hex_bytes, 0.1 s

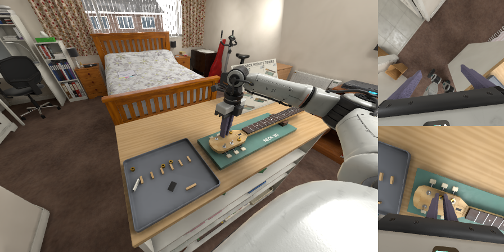R 164 404 455, -1 100 0, 78 0 62, 14. L -470 269 51, 0 100 0, 17 0 99, 128. Base. Camera 470, 0 62 78, 100 0 0

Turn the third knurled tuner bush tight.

80080380D801804AC5FFF800800800800800800000800800800
